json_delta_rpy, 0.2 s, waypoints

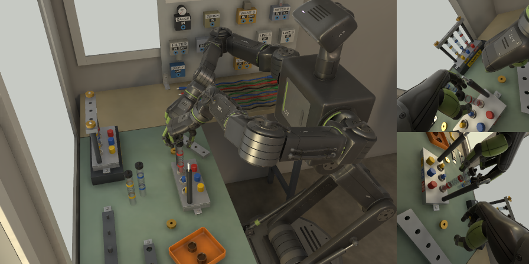R 451 -196 97, 27 -21 -94, 70 71 4, 23, tips 15 20 124, 15 73 125, 7 43 74, -10 40 66, -21 39 59. L 462 -58 151, 3 -2 -100, -94 34 -4, 39, tips 15 -19 124, 23 -72 125, 6 -73 125, -10 -41 58, -22 -41 53. Base. Camera 625 874 959, -18 -76 -63, -97 24 0

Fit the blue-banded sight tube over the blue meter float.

{"right": {"position": {"x": -0.1, "y": 0.8, "z": 0.5}, "rotation": {"roll": -0.1, "pitch": 0.0, "yaw": 0.0}, "grip": 0.23, "thumb": {"thumb_x": 0.0, "thumb_y": -0.7, "thumb_z": 0.0}, "index": {"index_x": -0.1, "index_y": -0.2, "index_z": 0.0}, "middle": {"middle_x": 0.0, "middle_y": 0.1, "middle_z": -0.7}, "ring": {"ring_x": -0.1, "ring_y": 0.0, "ring_z": -0.9}, "little": {"little_x": 0.2, "little_y": -0.1, "little_z": 0.1}}, "left": {"position": {"x": 0.0, "y": 0.0, "z": 40.0}, "rotation": {"roll": 0.0, "pitch": -0.1, "yaw": 0.0}, "grip": 0.49, "thumb": {"thumb_x": 0.4, "thumb_y": 4.0, "thumb_z": -0.2}, "index": {"index_x": -0.1, "index_y": -6.0, "index_z": -0.3}, "middle": {"middle_x": 0.0, "middle_y": -6.4, "middle_z": -0.3}, "ring": {"ring_x": 0.0, "ring_y": 1.2, "ring_z": 4.8}, "little": {"little_x": 0.9, "little_y": 1.0, "little_z": 4.7}}, "base": {"forward": -0.2, "left": 0.2, "turn_left": 0.0}}
